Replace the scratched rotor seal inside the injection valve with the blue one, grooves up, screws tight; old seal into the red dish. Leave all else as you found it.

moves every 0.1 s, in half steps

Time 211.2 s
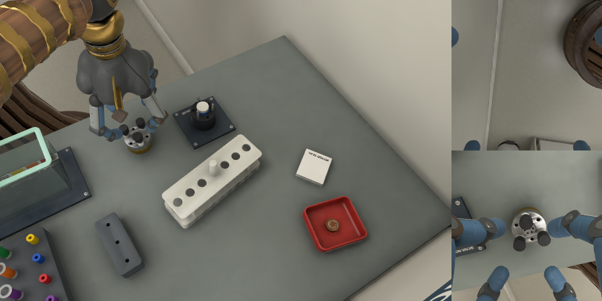C560 R455646355500600500414500551072t500454679i546500678m500546679r454500679e419549261 L459645491500600500494500400195t500610679i610500679m500390679r390500679e399617565

hold
hold
hold
R498516498
R498534498
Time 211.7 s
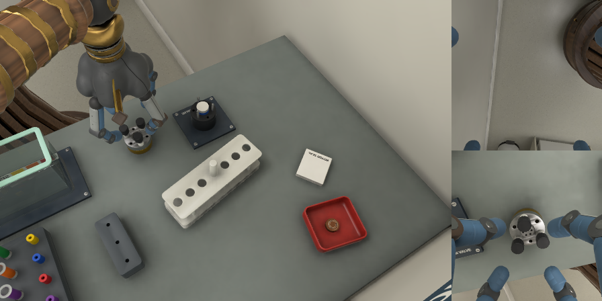C560 R454649355500600500414500551072t500454679i546500678m500546679r454500679e419551261 L459645491500600500494500400195t500610679i610500679m500390679r390500679e399617565

R498552498e515530505
R498560498e515532503
R498558498
R498548498
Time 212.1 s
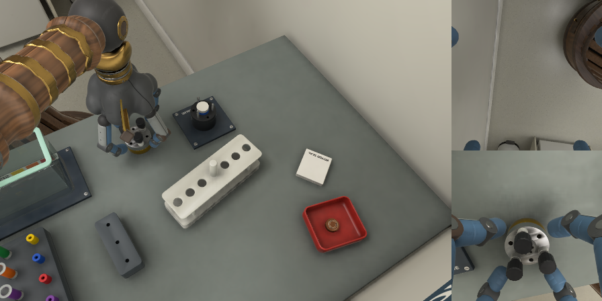C560 R454661355500600500414500551073t500454679i546500678m500546679r454500679e422558261 L459645491500600500494500400195t500610679i610500679m500390679r390500679e399617565

R498536498
R498526498
R498520498
R500514498
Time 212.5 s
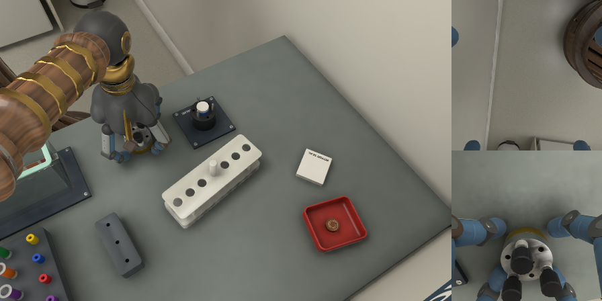C560 R454667355500600500414500551073t500454679i546500678m500546679r454500679e423563261 L459645491500600500494500400195t500610679i610500679m500390679r390500679e399617565

hold
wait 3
Rt500503500i498500500m500498500r503500500
Rt500508500i492500500m500492500r509500500
Rt500512500i489500500m500489500r512500500
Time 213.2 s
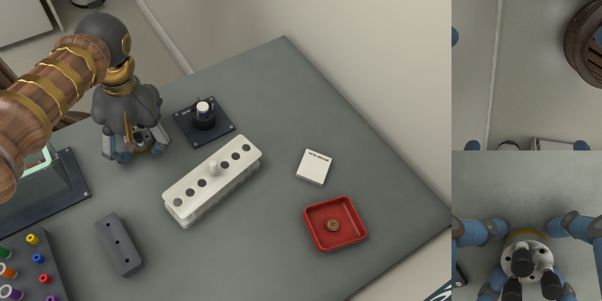C560 R454667355500600500414500551067t500457679i544500679m500544679r456500679e423563261 L459645491500600500494500400195t500610679i610500679m500390679r390500679e399617565

Rt500511500i489500500m500488500r511500500
Rt500503499i496500499m500495499r505500499
Rt500508495i488500494m500487494r513500494
Rt500516492i477500489m500477488r524500488
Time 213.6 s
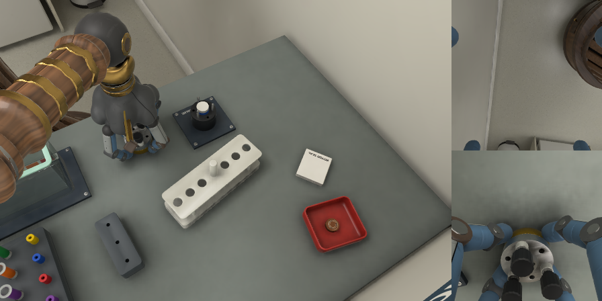C560 R454667355500600500414500551054t500463679i537500678m500537679r464500679e423563261 L459645491500600500494500400195t500610679i610500679m500390679r390500679e399617565

Rt500520491i473500487m500472486r528500486
Rt500519491
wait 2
R498494500
R498488500
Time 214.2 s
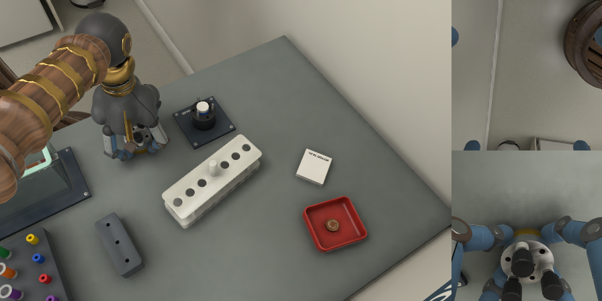C560 R454667355500600500414500551051t500465678i536500678m500536678r465500678e423563261 L459645491500600500494500400195t500610679i610500679m500390679r390500679e399617565

R498478500
R498470498e499476504
R498460498
R498456498
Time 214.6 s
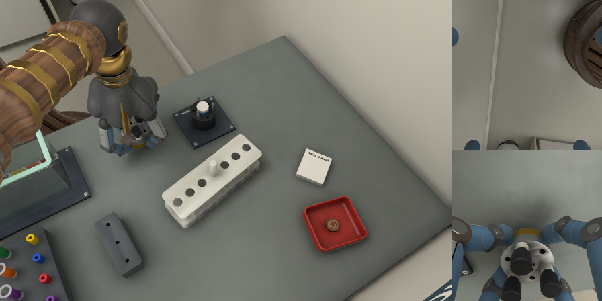C560 R454660355500600500414500551051t500465678i536500678m500536678r465500678e422559261 L459645491500600500494500400195t500610679i610500679m500390679r390500679e399617565

R498470500
hold
hold
hold
R498496498
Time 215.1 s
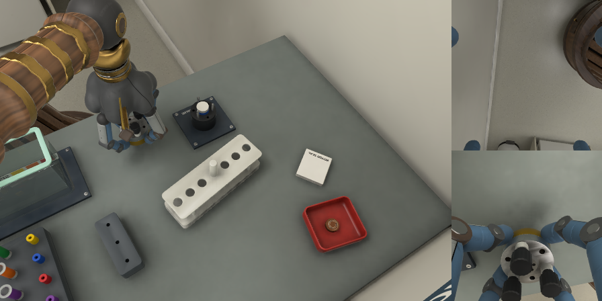C560 R454658355500600500414500551051t500465678i536500678m500536678r465500678e421557261 L459645491500600500494500400195t500610679i610500679m500390679r390500679e399617565

hold
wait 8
R498480500
R500460500
R513446506
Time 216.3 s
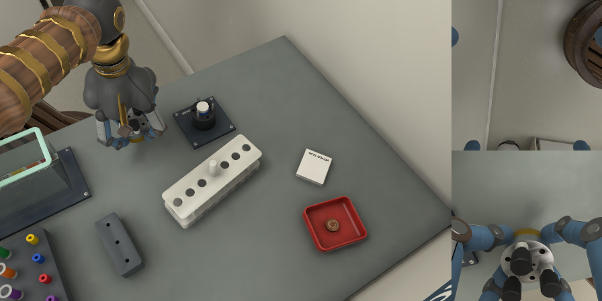C560 R455654355500600500414500551051t500465678i536500678m500536678r465500678e420555261 L459645491500600500494500400195t500610679i610500679m500390679r390500679e399617565

R531442513e511468518
R557452524e530474531
R579466533e546494541
R590482537e556508549
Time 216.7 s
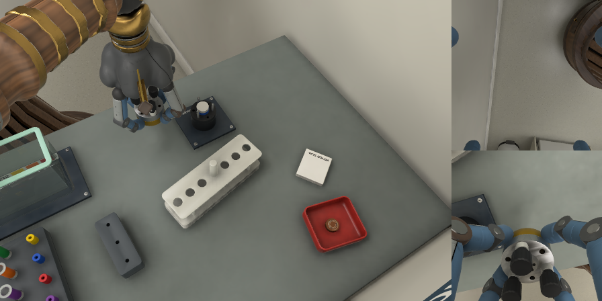C560 R467645359500600500414500551051t500465678i536500678m500536678r465500678e426550267 L459645491500600500494500400195t500610679i610500679m500390679r390500679e399617565

R588494535500498500500e556512553
R577498531500498498500e549516548
R563500525e540514542
R548502520e530510533
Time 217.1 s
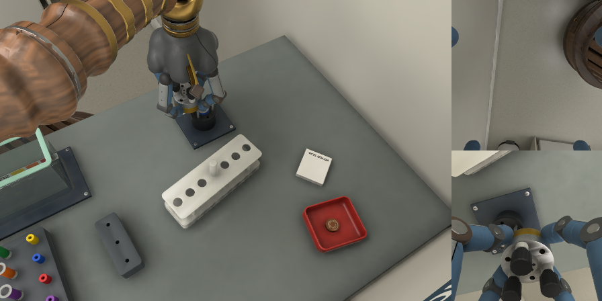C560 R484645367499600499413499550051t500465678i536500678m500536678r465500678e437553277 L459645491500600500494500400195t500610679i610500679m500390679r390500679e399617565

R535502514
R520504509
R511508502
hold
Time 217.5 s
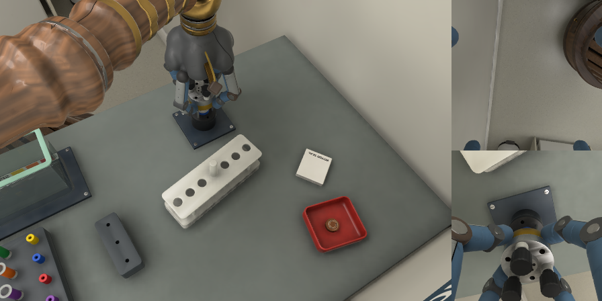C560 R490646369500600499414500550051t500465678i536500678m500536678r465500678e440554280 L459645491500600500494500400195t500610679i610500679m500390679r390500679e399617565

hold
hold
hold
Rt500517492i474500487m501473486
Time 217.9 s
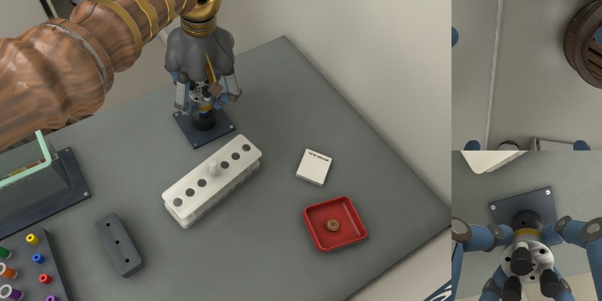C560 R490647369500600500414500550051t500465678i536500678m500536678r465500678e440555280 L459645491500600500494500400195t500610679i610500679m500390679r390500679e399617565

hold
hold
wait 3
R498502498
R498506498
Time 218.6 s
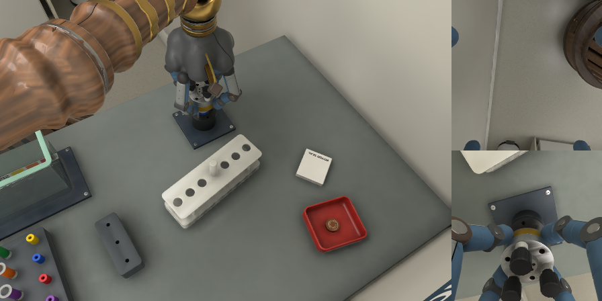C560 R490647369500600500414500550051t500465678i536500678m500536678r465500678e440555280 L459645491500600500494500400195t500610679i610500679m500390679r390500679e399617565

R498508498
R498506498500498500500
R498506500
R498506500
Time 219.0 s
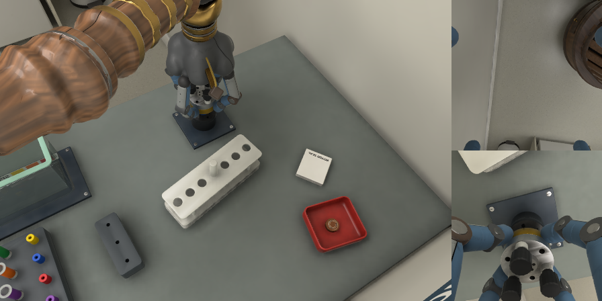C560 R490650369500600499413500549051t500465678i536500678m500536678r465500678e440557280 L459645491500600500494500400195t500610679i610500679m500390679r390500679e399617565

R498508498
R498506498
R500506498
R500504498
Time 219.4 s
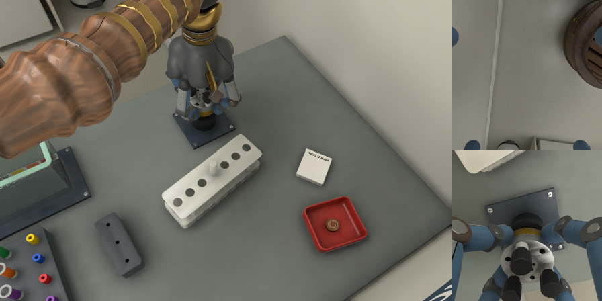C560 R490652369500600499413500550051t500465678i536500678m500536678r465500678e441558280 L459645491500600500494500400195t500610679i610500679m500390679r390500679e399617565

R498502498e503500504
Re503500504
hold
hold
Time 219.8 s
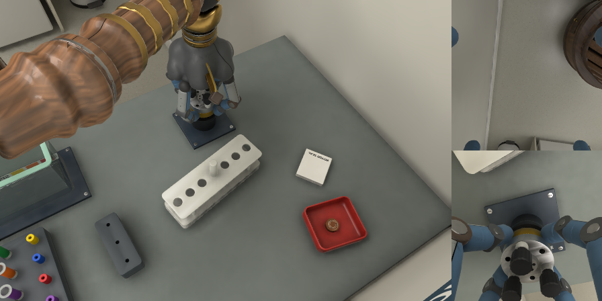C560 R490653369500600499413500550051t500465678i536500678m500536678r465500678e441558281 L459645491500600500494500400195t500610679i610500679m500390679r390500679e399617565

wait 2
R498500498
R498502498
R498504498
R498506498
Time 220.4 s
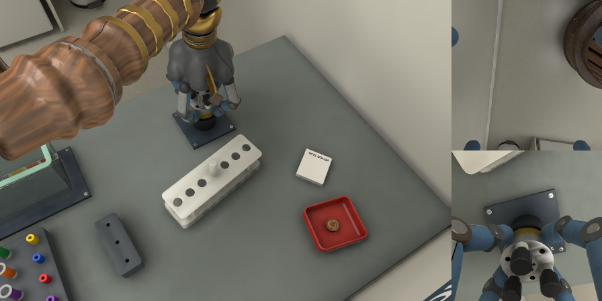C560 R490654369500600499413500550051t500465678i536500678m500536678r465500678e441559281 L459645491500600500494500400195t500610679i610500679m500390679r390500679e399617565

R498506498
R498504498
R498502498
R498502498
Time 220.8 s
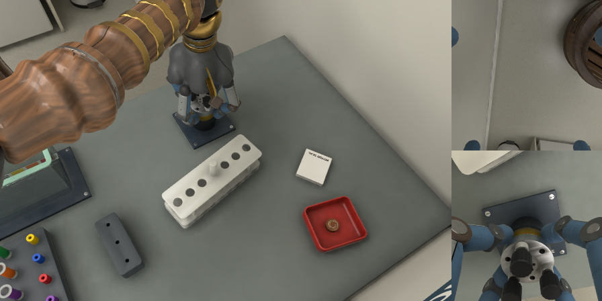C560 R490656369500600499413500549051t500465678i536500678m500536678r465500678e441560281 L459645491500600500494500400195t500610679i610500679m500390679r390500679e399617565

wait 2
R500502498t500509496i486501494m500486494r514500494
Rt500501500i499500500m500499500r501500500
Rt500499500i501500500m500501500r499500500
Rt500498500i501500500m500501500r499500500
Rt500498500i501500500m500501500r498500500
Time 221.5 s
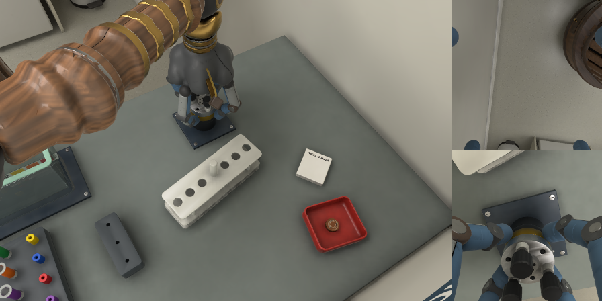C560 R490656369500600499413500549056t500463678i539500678m500538678r463500678e441560281 L459645491500600500494500400195t500610679i610500679m500390679r390500679e399617565

R498500498t500497500i502500500m500502500r498500500
Rt500491500i509500500m500509500r490500500
Rt500488500i514500500m500514500r487500500
Ri510500500m500510500
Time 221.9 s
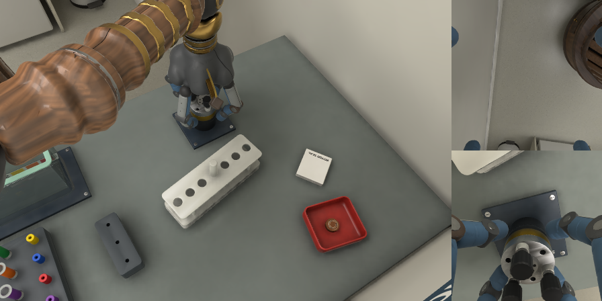C560 R490656369500600499413500549071t500454678i546500678m500546678r455500678e441560281 L459645491500600500494500400195t500610679i610500679m500390679r390500679e399617565

hold
hold
Rt500499500
R498494498
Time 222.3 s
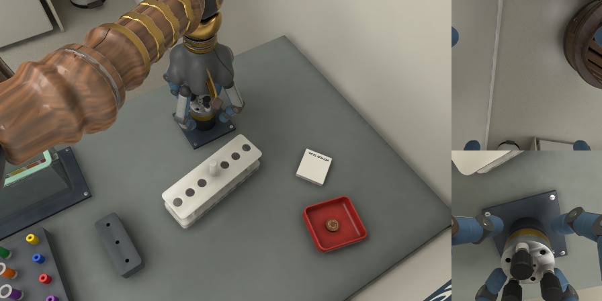C560 R490656369500600499413500549082t500449678i551500678m500551678r449500679e441560281 L459645491500600500494500400195t500610679i610500679m500390679r390500679e399617565

R498484498e501488504
R498474498
R498464500
R498452498
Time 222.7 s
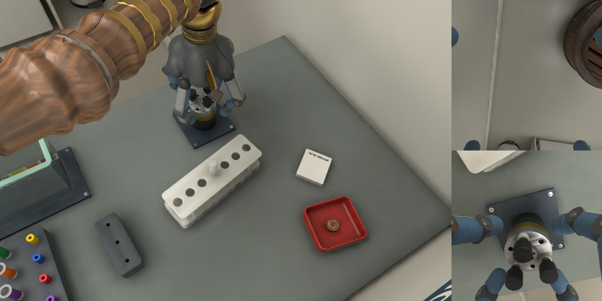C560 R491650369500600499413500549082t500449678i551500678m500551678r449500679e441557281 L459645491500600500494500400195t500610679i610500679m500390679r390500679e399617565

R498438498e494468501
R498432498e492462501
R498438498e494470503
R498458498e496482501
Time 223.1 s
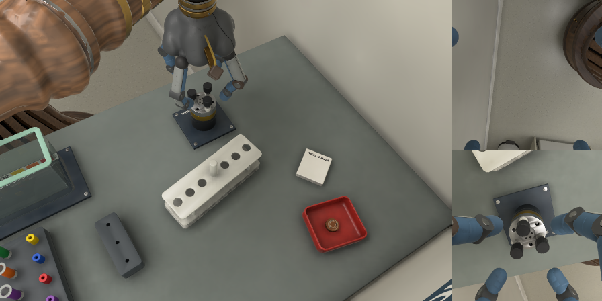C560 R490636369500600500413501550082t500449678i551500678m500551678r449500679e438549280 L459645491500600500494500400195t500610679i610500679m500390679r390500679e399617565

R498480500
R498496498
hold
hold
hold
